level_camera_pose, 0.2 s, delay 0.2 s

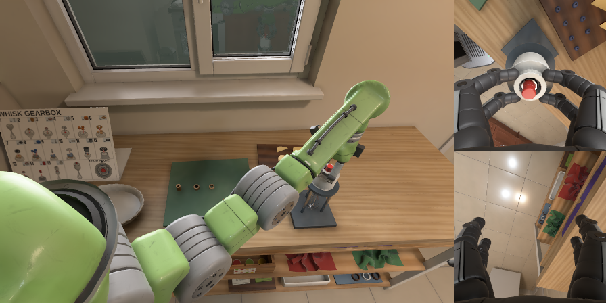R 580 554 108, 0 100 0, -38 0 93, 126, tips 18 -74 147, 18 74 147, -18 74 147, -18 -74 147. L 303 516 413, 0 100 0, 64 0 77, 28, tips 19 23 130, 18 -22 131, -18 -20 130, -18 20 130. Base. Head 28 46. Camera 739, 0 72 70, 100 0 0
R645639277500600500462500593126t500500500i500500500m500500500r500500500 L576629353500600500564500577028t500500500i500500500m500500500r500500500 B500500500 E500500

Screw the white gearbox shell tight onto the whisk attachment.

R645638277 L575629353499600500589500546016t500492496i500513494m500511494r500487494
